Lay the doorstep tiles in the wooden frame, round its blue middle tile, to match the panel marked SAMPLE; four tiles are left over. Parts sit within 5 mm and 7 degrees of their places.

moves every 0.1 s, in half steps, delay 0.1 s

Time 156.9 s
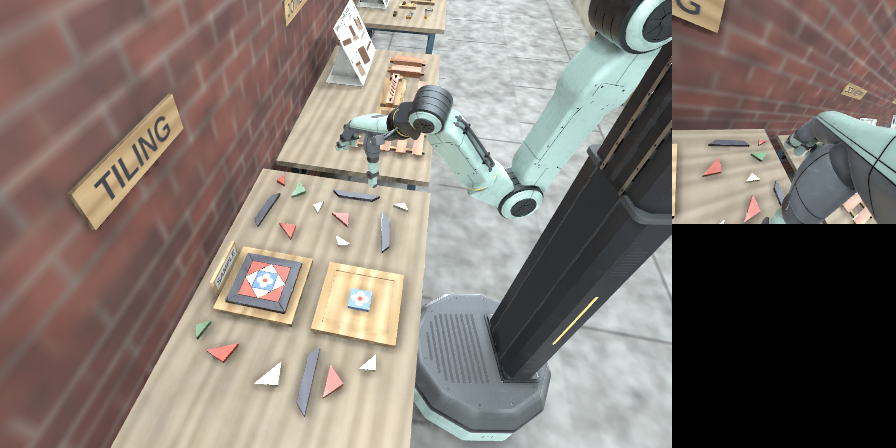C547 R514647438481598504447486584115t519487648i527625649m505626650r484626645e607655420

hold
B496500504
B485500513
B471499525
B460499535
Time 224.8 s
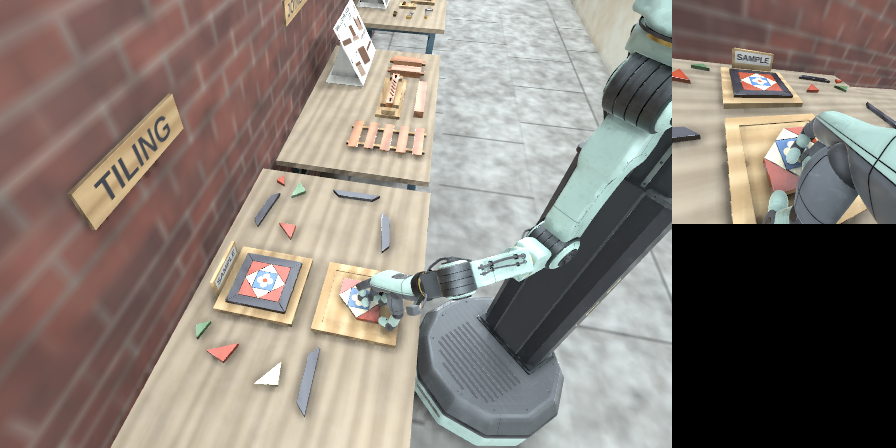C547 R525715374473594478436499577026t523526629i522589632m508553577r487552568e636685406

R448462550503470512500t500498499i500500498m500500507r500499506
R437468561507464515500m500500507r500499506
R430474566509462517500m500499506r500498505
R430480568513464517500r500498505
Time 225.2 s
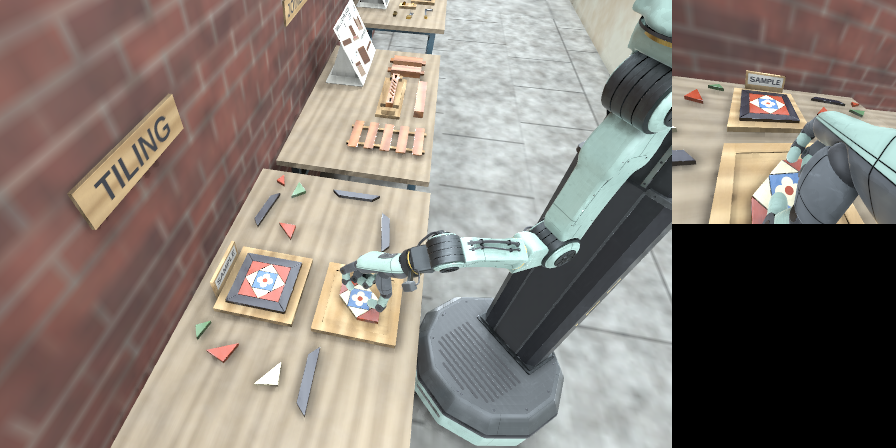C547 R513707385471592475420491560028t523524629i522589630m508553586r487550576e635685407

R434484567517466515500m500500503
R438486565517466513500
R440490567519466512500
R440492569521466510500
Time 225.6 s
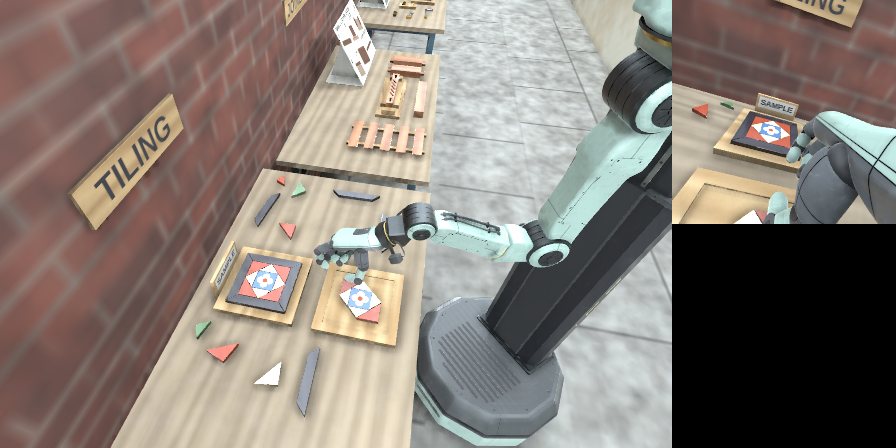C547 R499704399469592477409477534028t523524628i522589630m508552590r487548579e627684408

R442494569524466506500
R444498571524466502500
R444500571524464498500
R443504577525460492500
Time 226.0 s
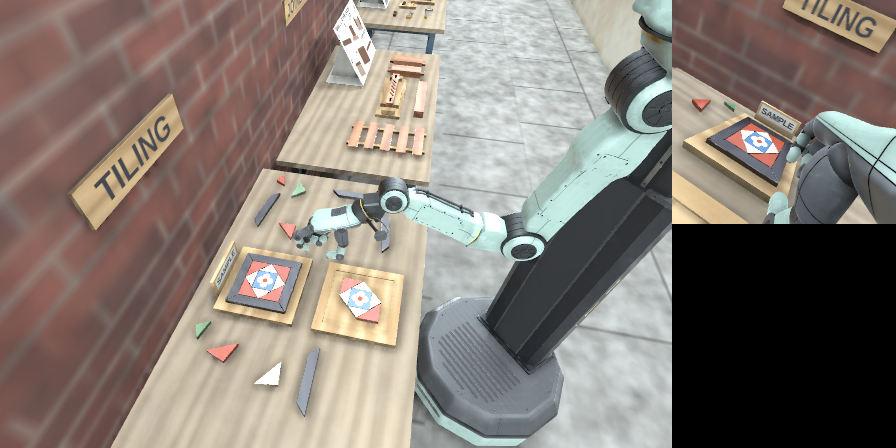C547 R486704415471595485404471504028t522524628i522589630m508552590r487548580e610681413

R445508582525458488500
R449510576523460488500
R460514565517464487500
R467516555511468485500
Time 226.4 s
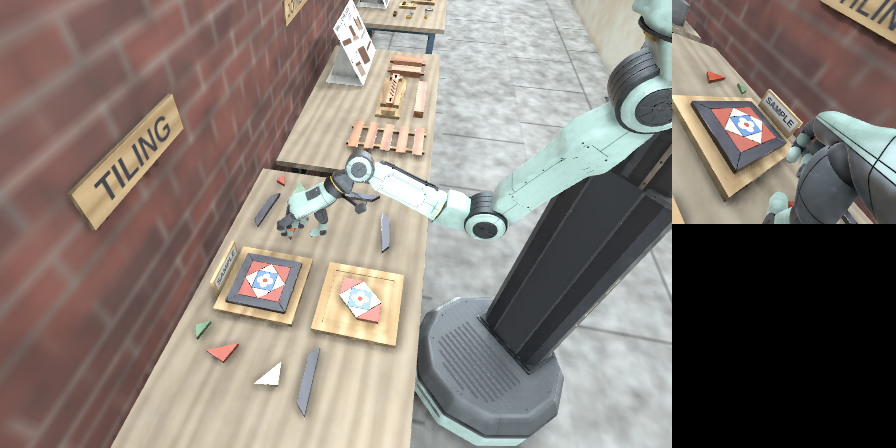C547 R475706432483598495407482469028t523524628i522589630m508552590r487548580e589671424

R469516552511470485500
R472516546509474489500
R479520536505478490500
R483522531503482492500
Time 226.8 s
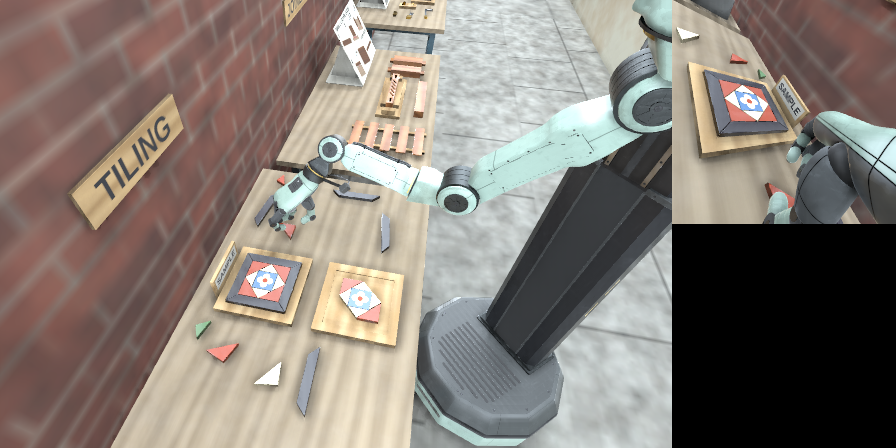C547 R469710443494600499415494448028t523524628i522589630m508552590r487548580e574658433

R484520527503484492500
R488522521503486494500
R493524515502492496500
R497516508500496498500
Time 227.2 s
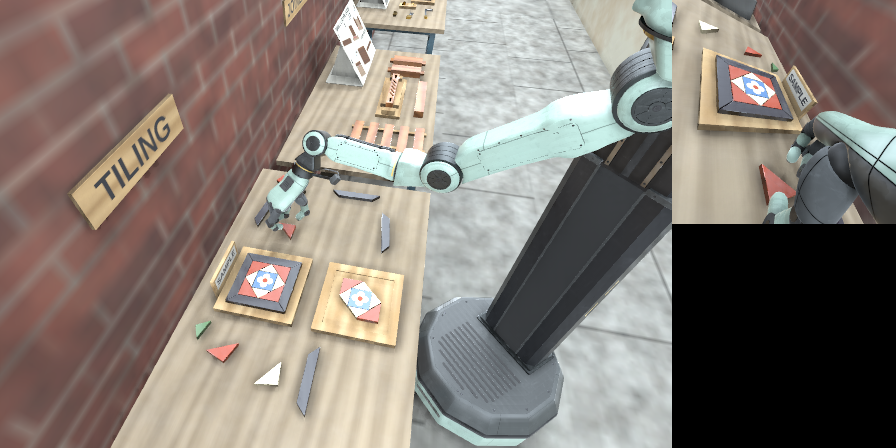C547 R466715448499600500421499439028t523524628i522589630m508552590r487548580e566649438

R500504502
hold
hold
R498508500
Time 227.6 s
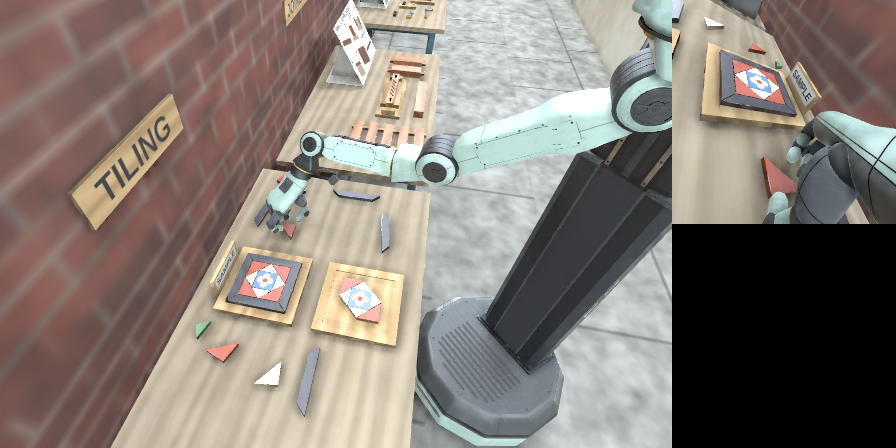C547 R466717449500600500422500437028t523524628i522589630m508552590r487548580e565646439

R498516500
R500518500
R500516500
R500512500
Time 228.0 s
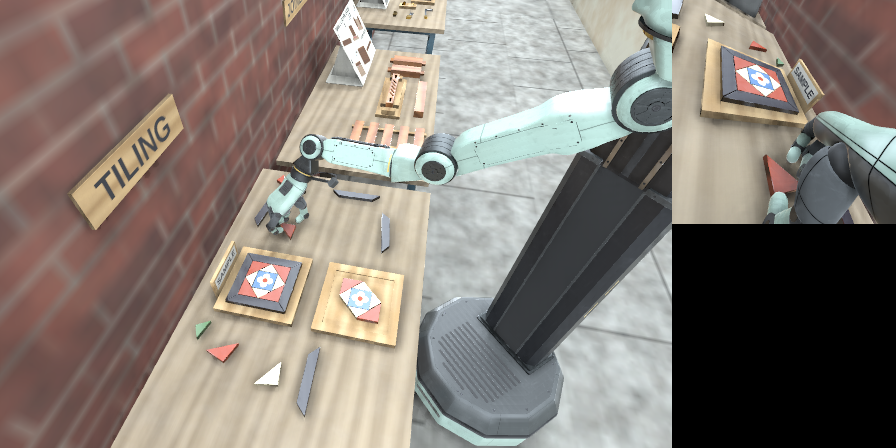C547 R466720449500600500422500438028t523524628i522589630m508552590r487548580e564645439

R500508500
hold
hold
Rt500502500i500499500
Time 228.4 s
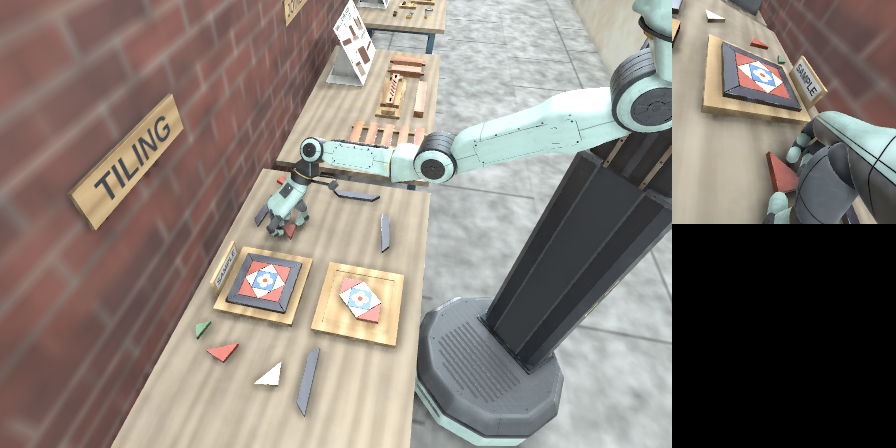C547 R466722449500600500422500438028t523524628i522589630m508552590r487548580e563644440

Rt500505500i500495500
hold
Rt500504500i501495500
Ri501495500
Rt500502500i501495500
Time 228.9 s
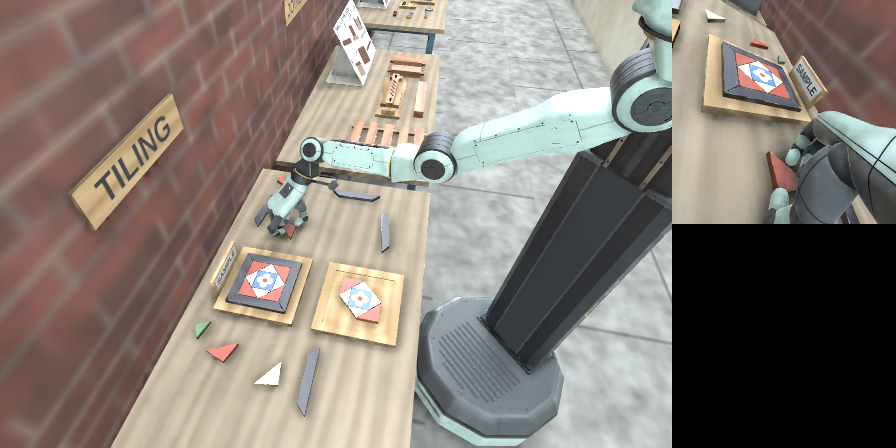C547 R466722449500600500422500438020t523529629i523584630m508552590r487548580e563644440

Rt499497500i500496500
Rt500499500i500499500
Rt500503499i500498499m500500498r500500498
Rt500503499m500500496r500500497
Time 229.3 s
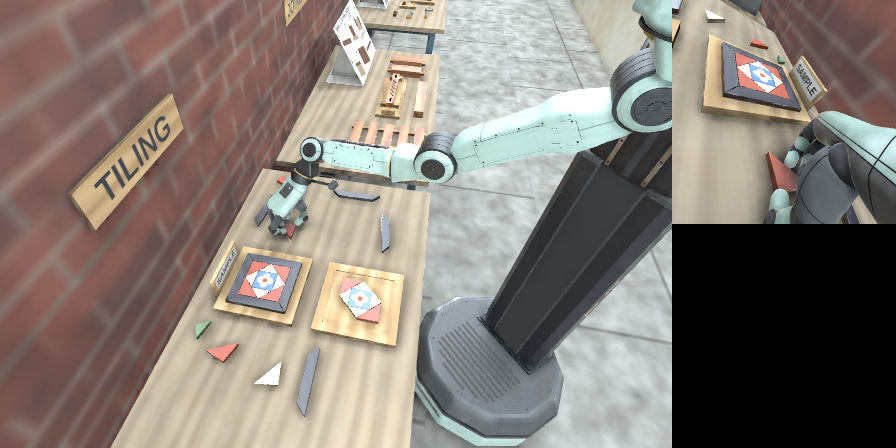C547 R466722449500600500422500438019t522528629i523580630m508552589r487548579e563644440

Rt500504499i500497499r500500496
Ri501496499m500500496
Rt500504499i501495499m500500497r500501497
Ri501494498m500500497r500501497
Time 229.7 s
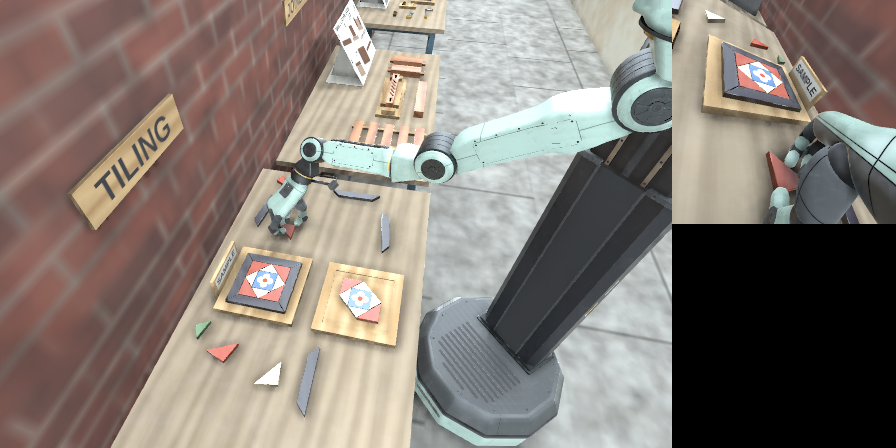C547 R466722449500600500422500438018t522530629i523581630m508553584r487549575e563645440

Rt500505498m500500497
R500498500i501493498m500500497r500501497
R500484500
R502466498t500506497i501492497m500501497r500501497
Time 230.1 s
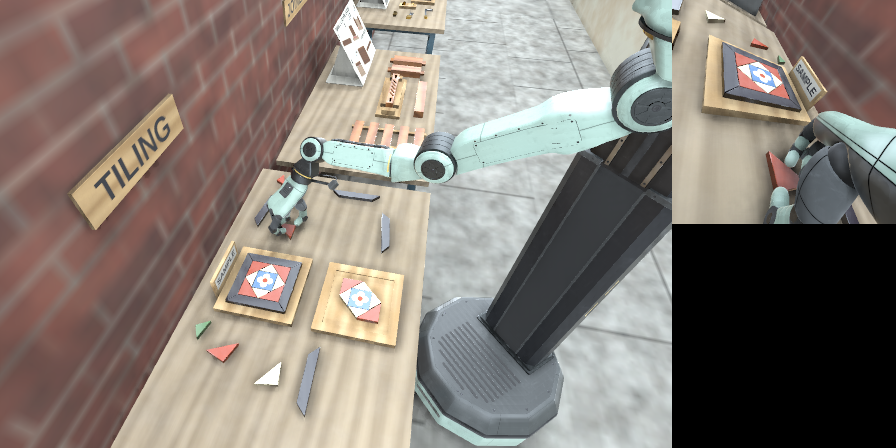C547 R466721449500600500422500438018t522530629i523581631m508553581r487550572e563645440

R513460487t500508497i501490496
R526464476
R532466473t500509497i502489496m500500498r500501498
R541474465
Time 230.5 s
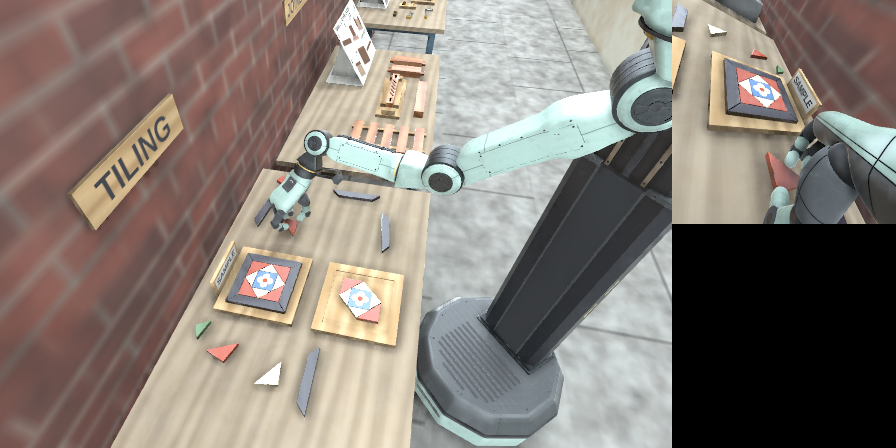C547 R470713446500600500422500438018t523530629i523581631m508554579r487551569e569652437

R552484454500500500500
R559490447
R567492442m500501499
R578498434
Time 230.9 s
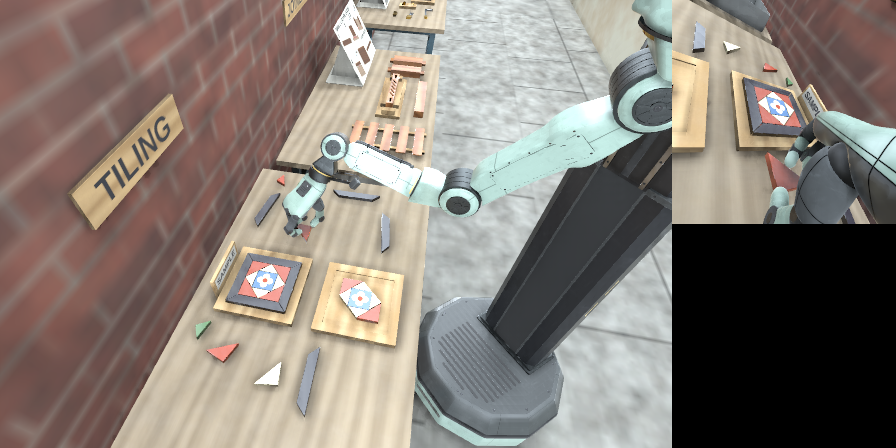C547 R483709435499600501422499438018t523530629i523580631m508554577r487552568e584667428

R585502425
R589502421
R591502419
R593502420
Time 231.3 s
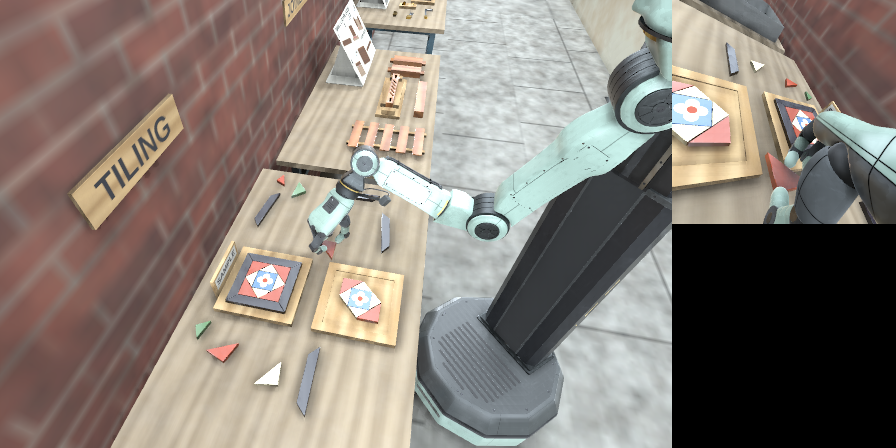C547 R503709418499600501422499438018t523530629i523580631m508554576r487552568e603678418

R593504420
R593506420
R585510427
R572514438
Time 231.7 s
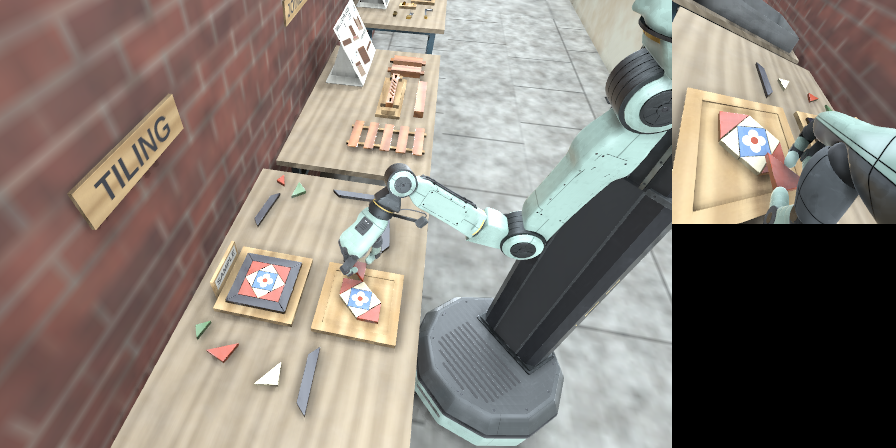C547 R523710401499600501422500438018t523530629i523580631m508554576r487552568e623684410

R552518454
R530520472
R513516487
R504508496
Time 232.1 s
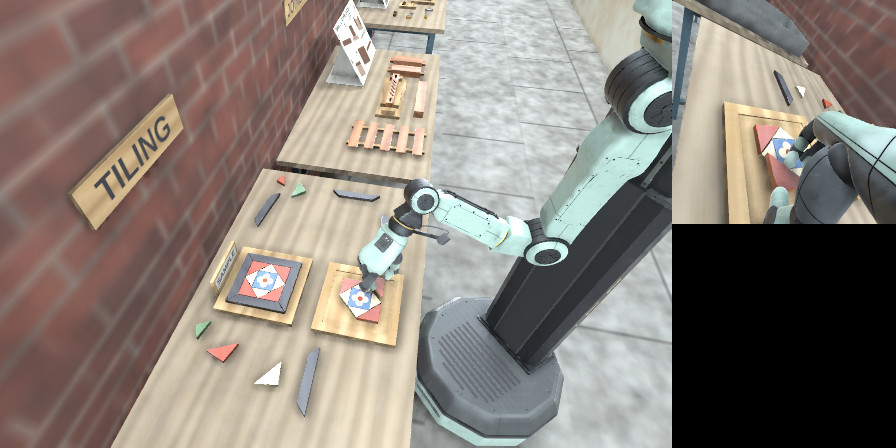C547 R530713394499600500422500438018t523530629i523580631m508554576r487552568e632685408

hold
hold
hold
R502504500
R502508500500498498500
